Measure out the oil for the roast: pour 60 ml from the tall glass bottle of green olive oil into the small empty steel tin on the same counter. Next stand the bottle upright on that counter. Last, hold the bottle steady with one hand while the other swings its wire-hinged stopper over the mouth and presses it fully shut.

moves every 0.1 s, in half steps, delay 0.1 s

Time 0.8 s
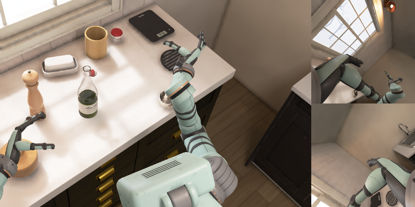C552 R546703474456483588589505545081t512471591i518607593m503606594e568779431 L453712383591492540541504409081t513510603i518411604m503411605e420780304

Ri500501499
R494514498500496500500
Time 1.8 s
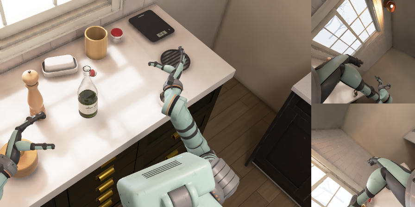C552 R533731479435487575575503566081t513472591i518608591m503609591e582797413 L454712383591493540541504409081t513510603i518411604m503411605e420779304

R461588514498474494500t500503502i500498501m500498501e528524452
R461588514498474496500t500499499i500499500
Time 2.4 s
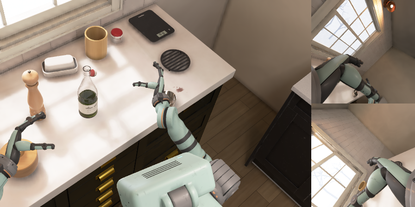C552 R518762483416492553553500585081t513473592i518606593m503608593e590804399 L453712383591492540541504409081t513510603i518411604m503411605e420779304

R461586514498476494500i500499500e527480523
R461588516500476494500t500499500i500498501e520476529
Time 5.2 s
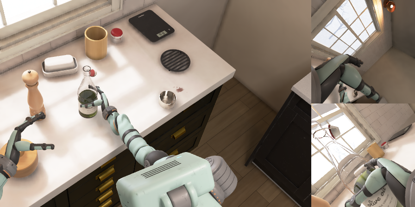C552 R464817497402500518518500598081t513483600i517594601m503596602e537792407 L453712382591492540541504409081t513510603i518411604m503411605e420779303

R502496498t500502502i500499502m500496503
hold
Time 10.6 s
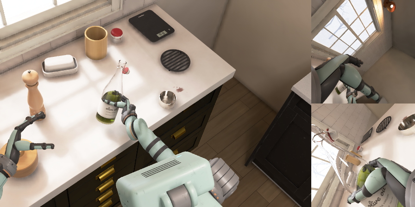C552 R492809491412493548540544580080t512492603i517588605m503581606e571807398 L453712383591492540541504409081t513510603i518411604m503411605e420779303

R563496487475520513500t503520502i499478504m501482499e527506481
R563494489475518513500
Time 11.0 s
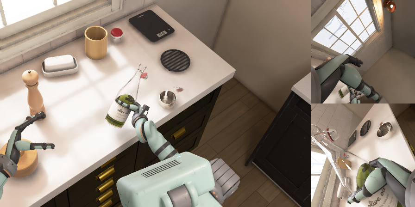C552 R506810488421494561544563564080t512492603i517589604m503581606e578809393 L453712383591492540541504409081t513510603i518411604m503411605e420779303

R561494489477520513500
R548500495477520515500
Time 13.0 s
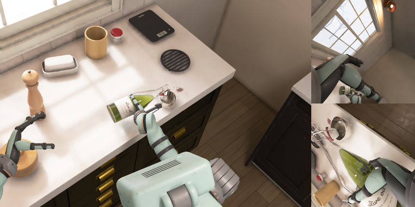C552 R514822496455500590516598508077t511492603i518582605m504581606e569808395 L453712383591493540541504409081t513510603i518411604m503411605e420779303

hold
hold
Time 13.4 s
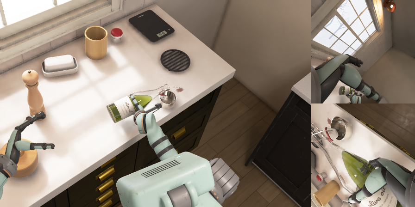C552 R514822496455500590516598508076t510493603i518582605m504581606e569808395 L453712383591492540541504409081t513510603i518411604m503411605e420779304

hold
hold
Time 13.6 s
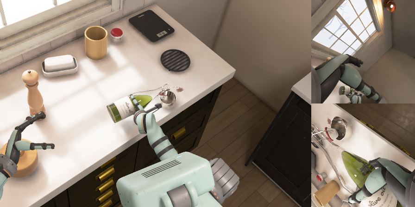C552 R514822496455500590516598508076t510493603i518582605m504581606e569808395 L453712383591492540541504409081t513510603i518411604m503411605e420779304

R502494500498500504500t504534503
R502496502497500510500
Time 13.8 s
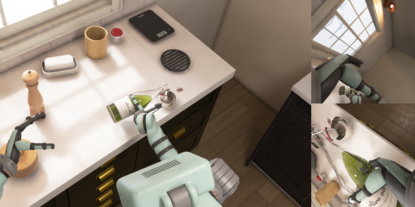C552 R514822496455500590516598508076t510493603i518582605m504581606e569808395 L453712383591492540541504409081t513510603i518411604m503411605e420779304

R502498502495500512500
R502498502493500512500
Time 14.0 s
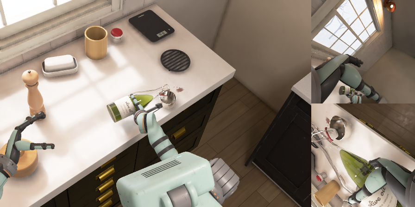C552 R514822496455500590513599507078t510491603i518582605m504581606e569808395 L453712383591492540541504409081t513510603i518411604m503411605e420779303

R500492506495500512500e455502484
R502494506495500512500e408504459
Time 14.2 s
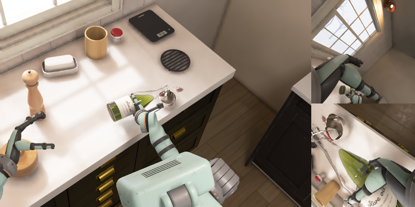C552 R515823497456500590508600504078t511491603i518582605m504581606e569808395 L453712383591492540541504409081t513510603i518411604m503411605e420779303

R502494504495502512500e382492456
R500500496494500508500e380480462
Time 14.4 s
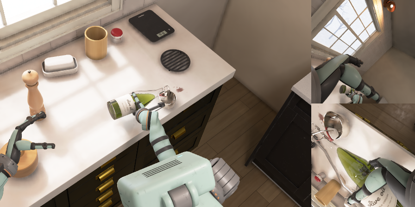C552 R515822498455500589504600502078t511491603i518582605m504581606e560809391 L454712383591493540541504409081t513510603i518411604m503411605e420779303

R497506490e423482476
Re469492490
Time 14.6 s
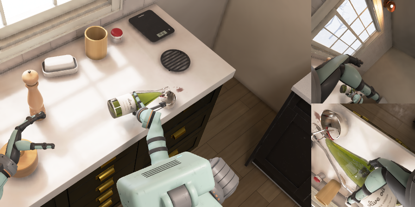C552 R515823498455500589500600500078t512491603i518582605m504581606e547807387 L453712383591492540541504409081t513510603i518411604m503411605e420779304

hold
R504494498
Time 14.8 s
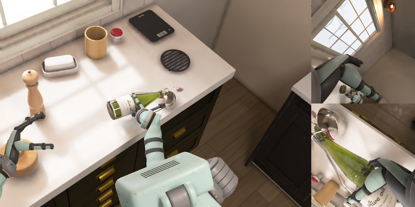C552 R514824498455500589500600500078t512491603i518582605m504581606e544806386 L453712383591492540541504409081t513510603i518411604m503411605e420779304

hold
hold
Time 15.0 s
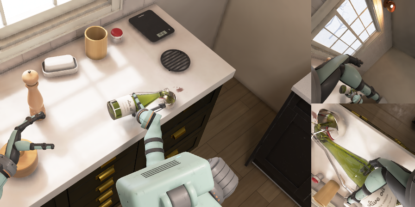C552 R515824498455500589500600500078t512491603i518582605m504581606e544806386 L453712383591492540541504409081t513510603i518411604m503411605e420779304

hold
hold
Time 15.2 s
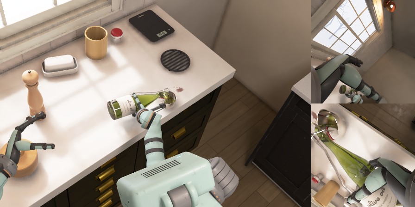C552 R515824498455500589500600500078t512491603i518582605m504581606e544806386 L453712383591493540541504409081t513510603i518411604m503411605e420779304

hold
hold
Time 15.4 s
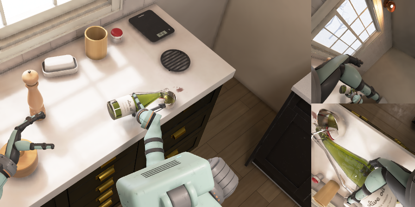C552 R515824498455500589500600500078t512491603i518582605m504581606e544806386 L453712383591492540541504409081t513510603i518411604m503411605e420779304

hold
hold
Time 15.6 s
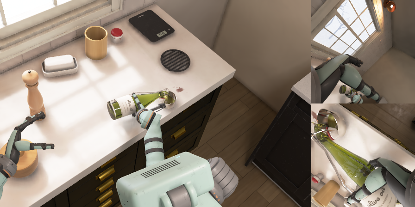C552 R515824498455500589500600500078t512491603i518582605m504581606e544806386 L453712383591492540541504409081t513510603i518411604m503411605e420779304

hold
hold
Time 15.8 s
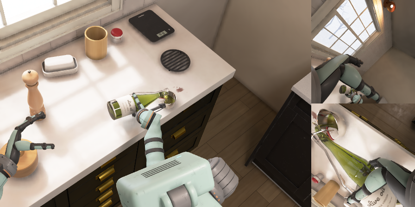C552 R515824498455500589500600500078t512491603i518582605m504581606e544806386 L453712383591492540541504409081t513510603i518411604m503411605e420779304

hold
hold
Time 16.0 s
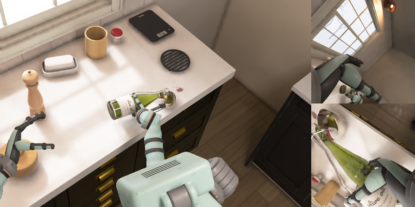C552 R515824498455500589500600500078t512491603i518582605m504581606e544806386 L453712383591492540541504409081t513510603i518411604m503411605e420779304

hold
hold
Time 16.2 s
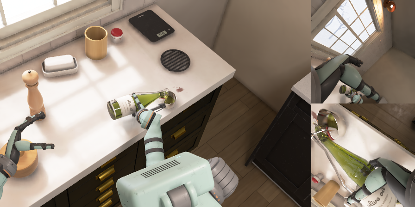C552 R515824498455500589500600500078t512491603i518582605m504581606e544806386 L453712383591492540541504409081t513510603i518411604m503411605e420779304

hold
hold
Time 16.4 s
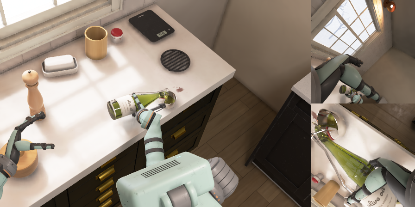C552 R515824498455500589500600500078t512491603i518582605m504581606e544806386 L453712383591492540541504409081t513510603i518411604m503411605e420779304

hold
hold
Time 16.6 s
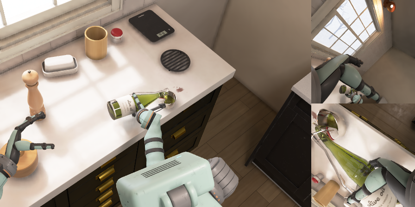C552 R515824498455500589500600500078t512491603i518582605m504581606e544806386 L453712383591492540541504409081t513510603i518411604m503411605e420779304

hold
hold
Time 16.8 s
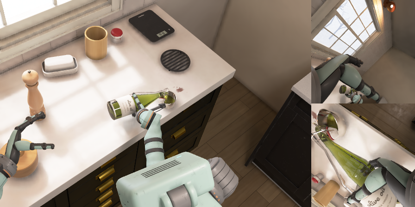C552 R515824498455500589500600500078t512491603i518582605m504581606e544806386 L453712383591492540541504409081t513510603i518411604m503411605e420779304

hold
hold
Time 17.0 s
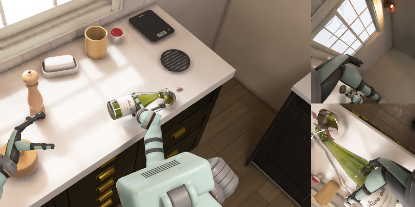C552 R515824498455500589500600500078t512491603i518582605m504581606e544806386 L453712383591492540541504409081t513510603i518411604m503411605e420779304

hold
hold
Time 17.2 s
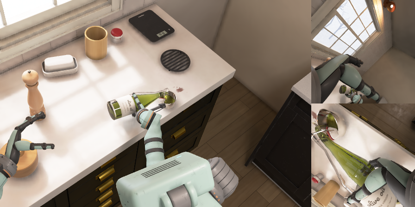C552 R515824498455500589500600500078t512491603i518582605m504581606e544806386 L453712383591492540541504409081t513510603i518411604m503411605e420779304

hold
hold
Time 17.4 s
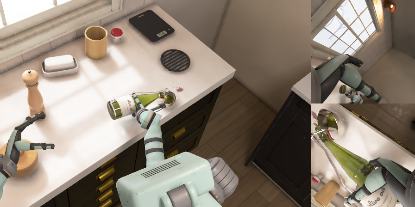C552 R515824498455500589500600500078t512491603i518582605m504581606e544806386 L453712383591492540541504409081t513510603i518411604m503411605e420779304

hold
hold
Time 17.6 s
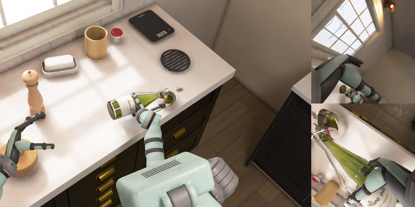C552 R515824498455500589500600500078t512491603i518582605m504581606e544806386 L453712383591492540541504409081t513510603i518411604m503411605e420779304

R502490498498500502500
R502488498
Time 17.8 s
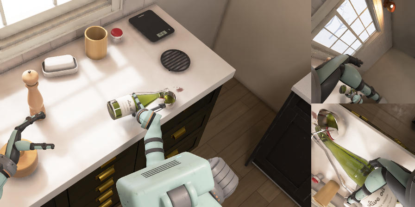C552 R515824498455500589500600500078t512491603i518582605m504581606e544806386 L453712383591492540541504409081t513510603i518411604m503411605e420779304

hold
hold
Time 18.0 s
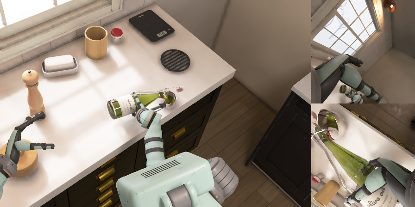C552 R515823498455501589500600499078t512491603i518582605m504581606e544806386 L453712383591492540541504409081t513510603i518411604m503411605e420779304

R502494496
hold
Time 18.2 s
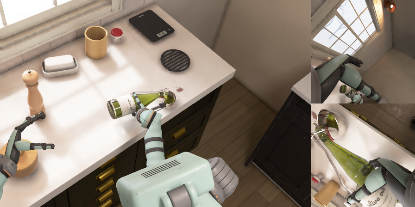C552 R515823498455501589500600499078t512491603i518582605m504581606e544806386 L453712383591492540541504409081t513510603i518411604m503411605e420779304

hold
hold
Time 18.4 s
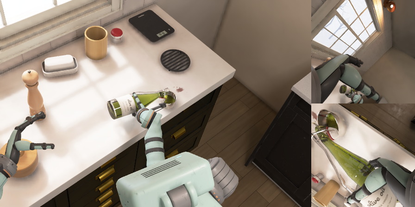C552 R515823497455501589500600499078t512491603i518582605m504581606e544806386 L453712383591492540541504409081t513510603i518411604m503411605e420779304

hold
hold
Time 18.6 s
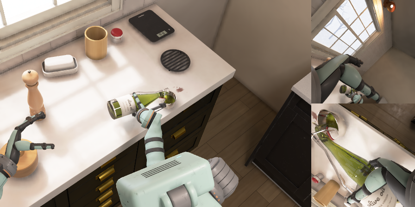C552 R515823497455501589500600499078t512491603i518582605m504581606e544806386 L453712383591492540541504409081t513510603i518411604m503411605e420779304

hold
hold
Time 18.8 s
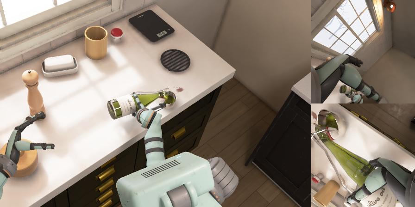C552 R515823497455501589500600499078t512491603i518582605m504581606e544806386 L453712383591492540541504409081t513510603i518411604m503411605e420779304

hold
hold
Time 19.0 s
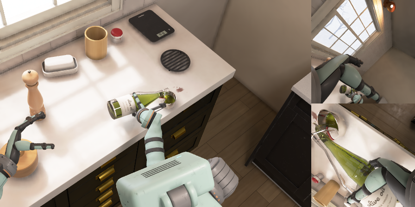C552 R515823497455501589500600499078t512491603i518582605m504581606e544806386 L453712383591492540541504409081t513510603i518411604m503411605e420779304

hold
hold
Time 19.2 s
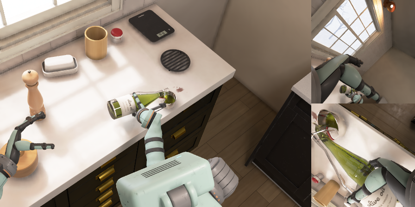C552 R515823497455501589500600499078t512491603i518582605m504581606e544806386 L453712383591492540541504409081t513510603i518411604m503411605e420779304

hold
hold
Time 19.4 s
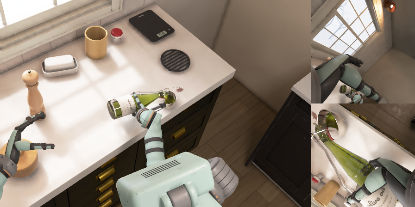C552 R515823497455501589500600499078t512491603i518582605m504581606e544806386 L453712383591492540541504409081t513510603i518411604m503411605e420779304

hold
hold
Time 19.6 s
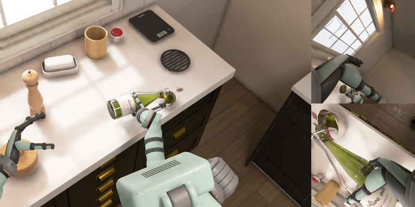C552 R515823497455501589500600499078t512491603i518582605m504581606e544806386 L453712383591492540541504409081t513510603i518411604m503411605e420779304

hold
hold
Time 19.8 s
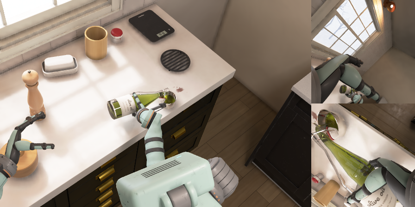C552 R515823497455501589500600499078t512491603i518582605m504581606e544806386 L453712383591492540541504409081t513510603i518411604m503411605e420779304

hold
hold
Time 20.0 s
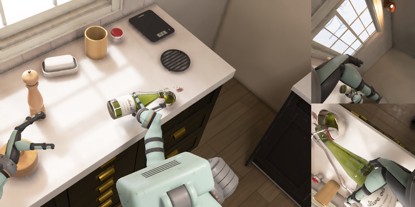C552 R515823497455501589500600499078t512491603i518582605m504581606e544806386 L453712383591492540541504409081t513510603i518411604m503411605e420779304

hold
hold
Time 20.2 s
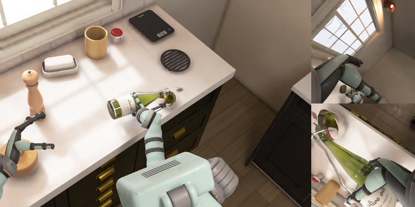C552 R515823497455501589500600499078t512491603i518582605m504581606e544806386 L453712383591492540541504409081t513510603i518411604m503411605e420779304

hold
R502490498507500488500e506502500
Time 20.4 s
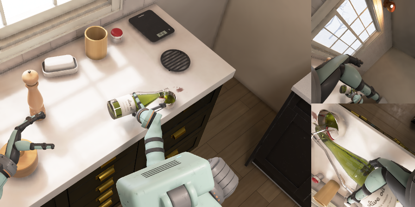C552 R515823497455501589500600499078t512491603i518582605m504581606e544806386 L453712383591492540541504409081t513510603i518411604m503411605e420779304

R502486498515500473500e520506501
R502482498516500467500e530508504
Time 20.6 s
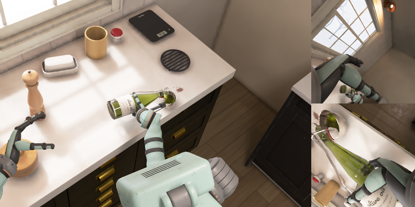C552 R515823497455500589504600501078t512491603i518582605m504581606e544806386 L453712383591492540541504409081t513510603i518411604m503411605e420779304

R502478494516498467500e532510506
R499472490516496469500e536510506
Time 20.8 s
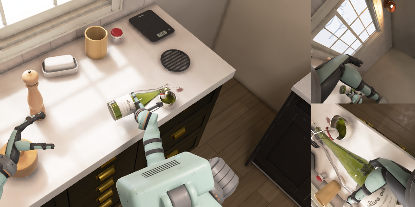C552 R515821497455501590516598508078t512491603i518582605m504581606e548807386 L453712383591492540541504409081t513510603i518411604m503411605e420779303

R499468488518494469500e540510508
R499466486518494469500e545506512
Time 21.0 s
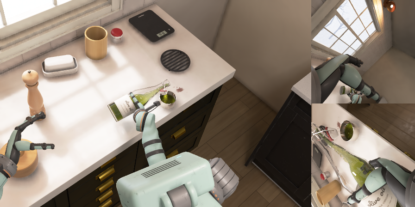C552 R515819497454500589528595514078t511491603i518582605m504581606e552808386 L453712383591492540541504409081t513510603i518411604m503411605e420780304

R497464484517494471500e547504516
R491468480517492471500e545502518
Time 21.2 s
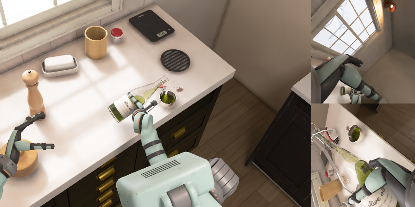C552 R514816495452500588540589522078t510491603i518582605m504581606e556809387 L453712383591492540541504409081t513510603i518411604m503411605e420779303

R483472475519492471500e541502518 L502500500
R464478462521494471500e527500513 L501518514496496502500
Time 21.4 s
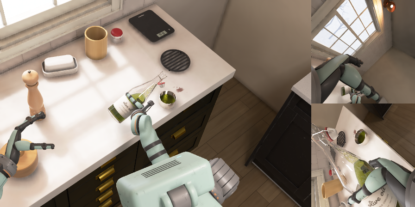C552 R513812493450500587549582529078t510491603i518582605m504581606e561810389 L453712383591492540541504409081t513510603i518411604m503411605e420779303

R445484451521494473500e513498511 L500536532492492502500
R433488445521492473500e507494520 L498552546490488503500
